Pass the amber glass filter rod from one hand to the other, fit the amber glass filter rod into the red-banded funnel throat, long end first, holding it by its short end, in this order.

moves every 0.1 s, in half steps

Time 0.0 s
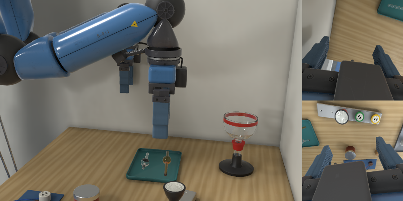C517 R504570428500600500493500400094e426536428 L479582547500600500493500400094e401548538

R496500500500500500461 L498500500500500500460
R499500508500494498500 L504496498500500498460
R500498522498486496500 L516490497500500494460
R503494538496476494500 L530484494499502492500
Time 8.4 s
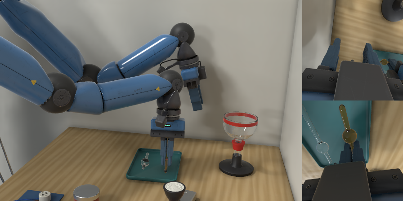C517 R511622495498599485600500491007e440562464 L537592535526596496483500401049e449572537

R511432493510500499500 L505464452472500504500
R527428488520502497500 L508456444466498506500
R543428481530504494500 L510450437462498505500
R556434478539504493500 L509448432460498505500
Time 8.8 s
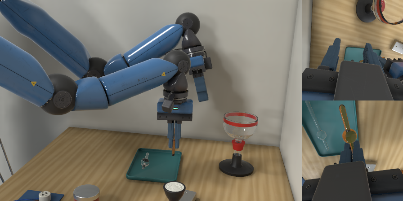C517 R517607493501600500599499490007e443562459 L540583523523593472485475404049e454566538

R562440474545504493500 L509446432459498507500
R564440472547504493500 L509446434461498507500
R564440474547504491500 L508448438462498505500
R558446476543504493500 L508454446466500506500
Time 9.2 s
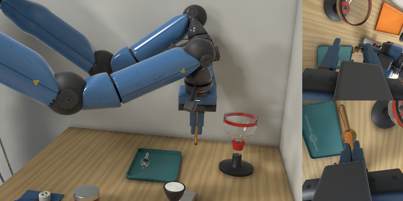C517 R532594487506594534599498486007e451557448 L543571509519582447488448415049e458560538

R548454479536504495500 L505462456472500506500
R535464484526504496500 L502470466480500503500
R523476490518502495500 L502480478486500501500
R508488495510500497500 L499490488492500501500
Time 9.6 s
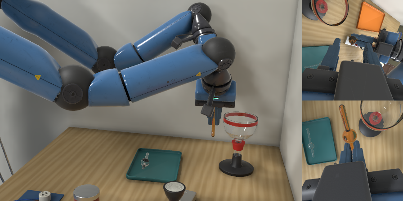C517 R541586484510585551599499484007e455552441 L544565502517574435490435424049e461557538

hold
hold
hold
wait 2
R494500502 L494500500
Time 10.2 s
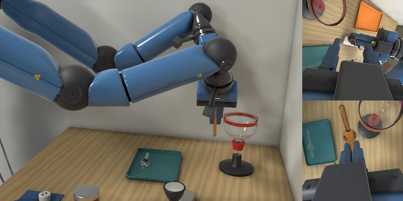C517 R542585484510584554599498484007e456552440 L544564501517572433490434426049e461557538

hold
hold
hold
L495516488500500500476
L494530476
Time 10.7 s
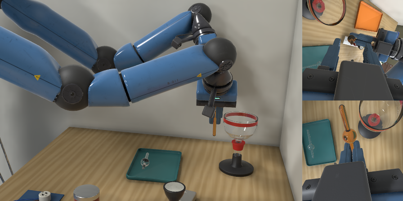C517 R541585484510584554599498484007e455552440 L544564501517572433490434426049e460558538

L492538467498500500500
L492538467
L492532471
L493524479
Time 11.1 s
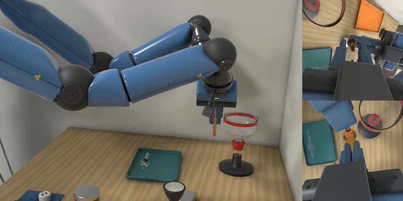C517 R541585484510584554599498484007e455552440 L543573493517572432490433426025e457562535

L495512490
hold
hold
L496500502500498500474
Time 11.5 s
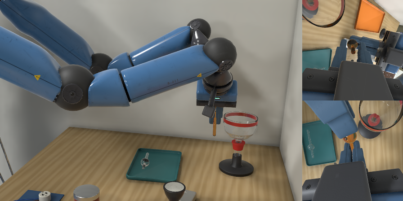C517 R541585484510584554599498484007e455552440 L543575492517572432490433426025e457563534

hold
hold
hold
hold
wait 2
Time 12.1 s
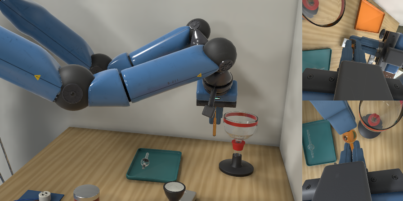C517 R541585484510584554599498484007e455552441 L543575492517572432491433427007e457563534

hold
R496498500502500500528
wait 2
R494500500500500500500 L496500500
R494500500
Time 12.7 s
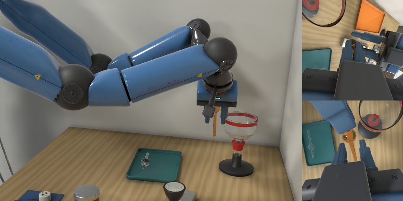C517 R541585484510584554599498484035e456552440 L543575492517572433491433426007e457563534

hold
R494492496
R493480485
R492464475 L502492502506502498500
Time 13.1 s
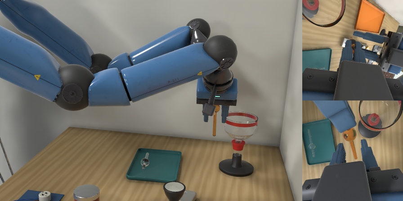C517 R541583482510584554599498484035e456552440 L543575492517572432491433426007e457563534

R488454469 L510478505514502497500
R490454471 L517464509524502498500
R492464477 L525454516534504496500
R493478485 L533452518542506495500
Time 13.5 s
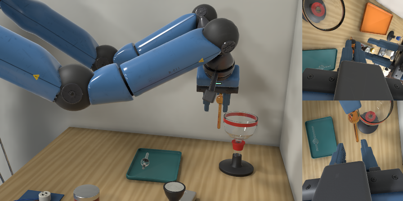C517 R540574476510584554599498484035e457551437 L547568494517582445488447416007e463554531

L537456521546506495500
L535464522544506495500
L531474520542506497500
L523484516534504498500
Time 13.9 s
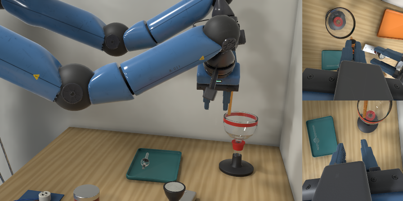C517 R540573476510584554599499484035e457551437 L556560498517595474482477404007e471536524

L515490511524502498500
L505496508514502497500
hold
L496502504502500500500
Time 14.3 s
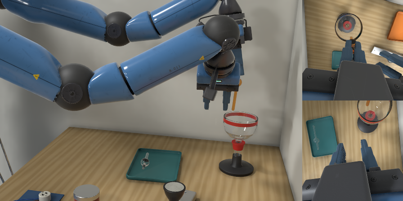C517 R540573476510584554599499484035e457551437 L558558500518597486481489402007e472530521

L496502502
hold
hold
L498514500502500496500
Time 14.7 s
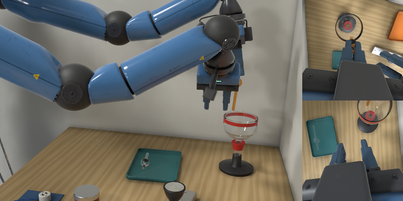C517 R540573476510584554599499484035e457551437 L559558500517598486481490402007e472530521

L502532498506500494500
L506548496509500493500
R496500500 L510558495509500489500
L506566494509500491500
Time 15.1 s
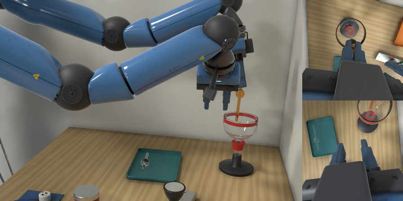C517 R540573476510584554599499484035e457551437 L561568499523597492481496402007e471535519

L502564498507500492500
L498556500
L496548502
L494542502
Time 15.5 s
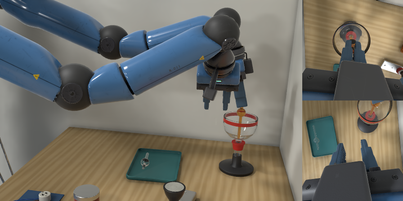C517 R540573476510584554599499484035e457551437 L562581499525597495480500402007e468540518

L494538502
L492538501
L492540501
L494540502
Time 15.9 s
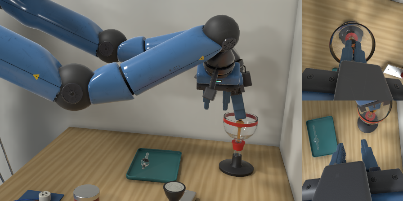C517 R540573476510584554599499484035e457551437 L562590499526597495481500402007e467543519

L494538502
L492532501
L492526501
L492514501
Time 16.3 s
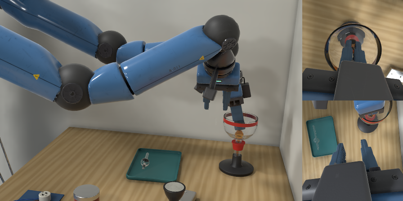C517 R540573476510584554599499484035e457551437 L563597499526597495481500402007e467543519

hold
hold
hold
L492502501502500500515
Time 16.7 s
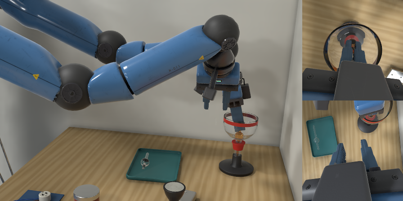C517 R540573476510584554599499484035e457551437 L563597499526596495481500402007e467543519

hold
hold
hold
L492500501
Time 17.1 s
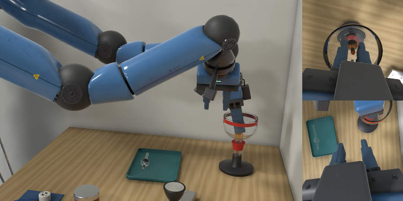C517 R540573476510584554599499484035e457551437 L563598499526597495481501402022e467543519

hold
L490496501
L488480503
L484462503
